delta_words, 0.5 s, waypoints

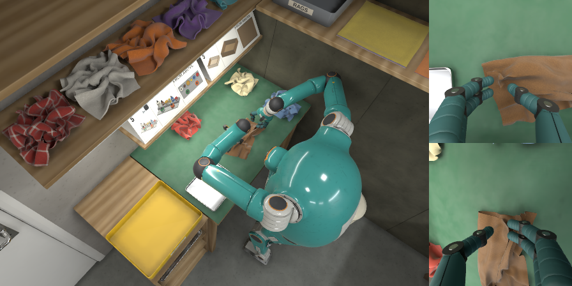R 251 1373 950, -27 94 20, 80 34 -50, 23, tips 0 -20 145, 12 20 147, -12 19 147. L 104 1370 797, -18 97 14, 69 2 73, 23, tips 0 21 145, 12 -19 147, -12 -19 146. Base. Camera 1422, 1 86 51, 100 -1 0

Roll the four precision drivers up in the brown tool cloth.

R right 3 up 8 near 2 ccw 19 tipright 7 open 3t500499500i500501500m500502500 L right 7 up 7 near 4 tipnear 2 ccw 2 tipright 3 open 3t500502500i500499500m500498500 B500500500
